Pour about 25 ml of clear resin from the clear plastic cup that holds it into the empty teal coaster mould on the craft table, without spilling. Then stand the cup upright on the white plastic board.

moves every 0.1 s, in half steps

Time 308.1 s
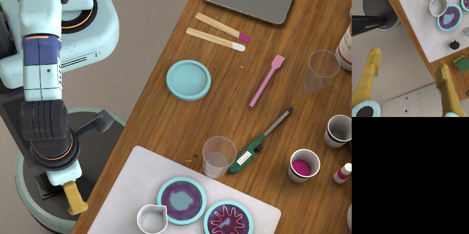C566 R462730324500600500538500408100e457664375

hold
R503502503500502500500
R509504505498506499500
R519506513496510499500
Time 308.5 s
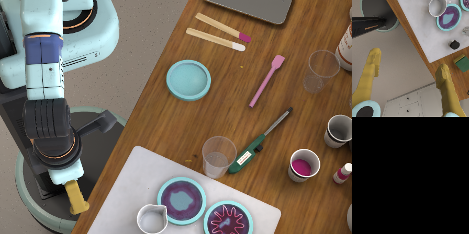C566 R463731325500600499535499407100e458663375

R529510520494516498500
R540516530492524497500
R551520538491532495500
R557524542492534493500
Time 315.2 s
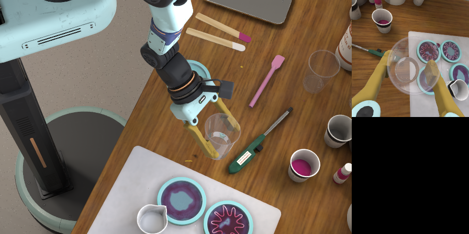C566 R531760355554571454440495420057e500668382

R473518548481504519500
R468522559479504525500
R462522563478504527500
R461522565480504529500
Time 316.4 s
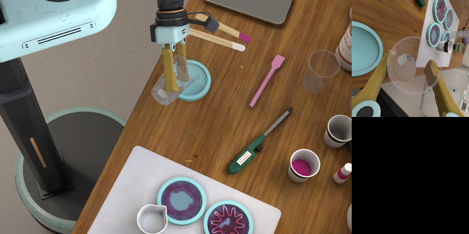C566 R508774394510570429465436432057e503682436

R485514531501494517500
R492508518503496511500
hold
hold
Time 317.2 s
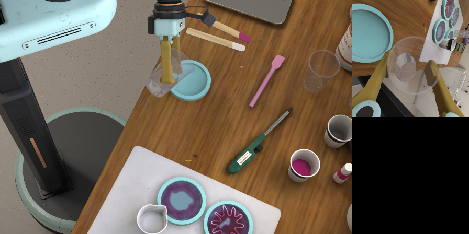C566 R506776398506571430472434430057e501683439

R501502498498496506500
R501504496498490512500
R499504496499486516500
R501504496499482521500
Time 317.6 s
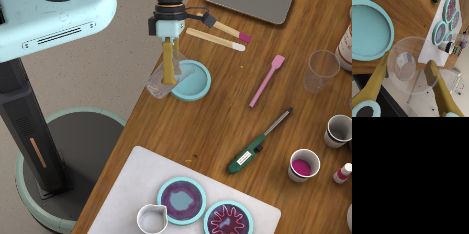C566 R506777398505571429482431430057e502684438

R504506495498478525500
R504508495497476527500
R504508495497474527500
R506508496500474525500
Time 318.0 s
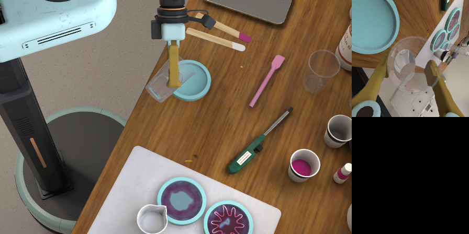C566 R507778397504570429508429430057e502686437

R507508498500474525500
R507508498498474525500
R508508496497474527500
R508508496497476527500
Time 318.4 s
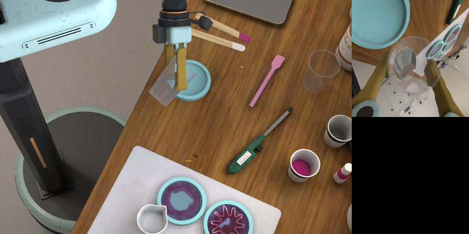C566 R508780396504571429531432434057e503687436

R509506499498476525500
R507506498501476523500
R507506498501476523500
R507502498499476523500
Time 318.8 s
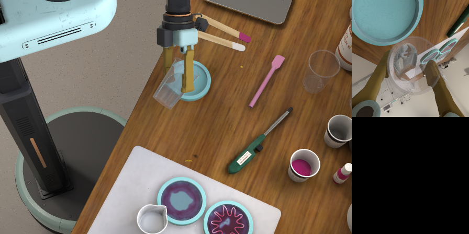C566 R510781396503571430557441443057e503689435

R508500501499476523500
R506498500497480520500
R504496499499484516500
R504496499499488510500
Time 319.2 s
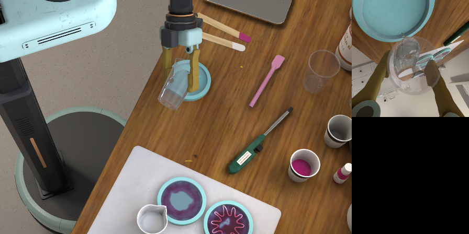C566 R511781396503571429573450453057e503689434

R504498499500492506500
R502500501501496504500
R500500500499498502500
hold
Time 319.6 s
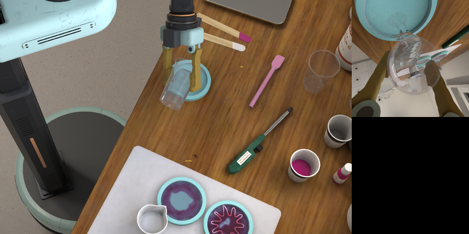C566 R512781396503571430577453456057e503689434

hold
hold
hold
hold
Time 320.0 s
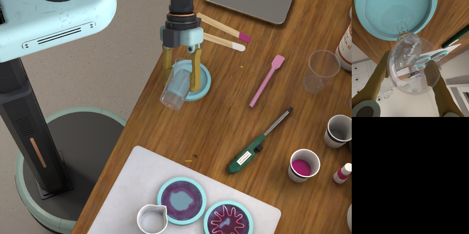C566 R512781395504571429577453457057e503689434

hold
hold
hold
hold
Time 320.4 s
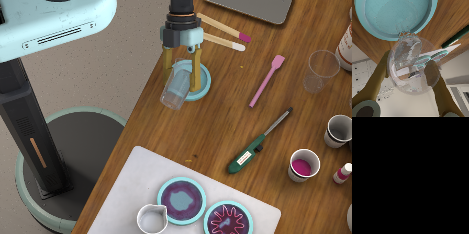C566 R512781395504571429577453457057e503689434

hold
hold
hold
hold
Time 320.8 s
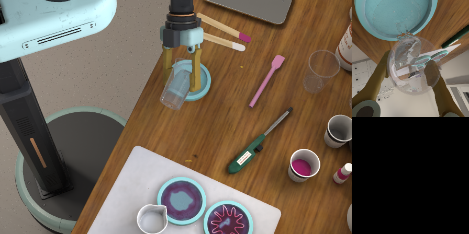C566 R512781395504571429577453457057e503689434

hold
hold
hold
hold
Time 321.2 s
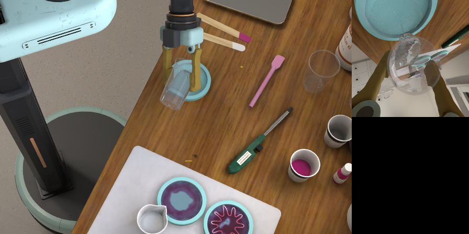C566 R512781395504571429577453457057e503689434

hold
R500500500501504498500
R498502499500508494500
R496502501501510490500
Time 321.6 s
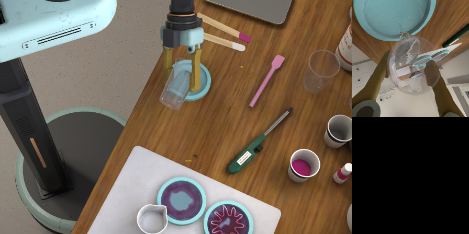C566 R512781395503571429574451454057e503689434

R496502501501512485500
R496500501502518482500
R493500502501522479500
R491498501501524477500
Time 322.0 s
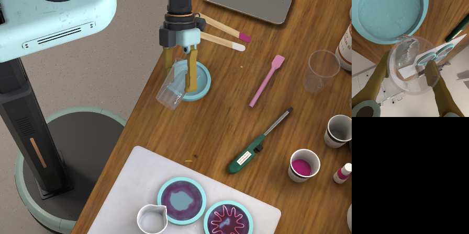C566 R511781396504571429561443446057e503689435

R491496501502526475500
R491492501502526475500
R491492501502526475500
R493492502500524475500
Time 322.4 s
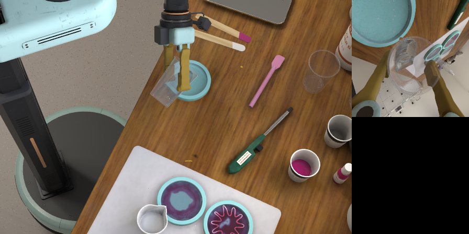C566 R509780396503571430539434435057e503687436

R493492502500524475500
R492492504502524475500
R492492504502526475500
R495492503502526475500
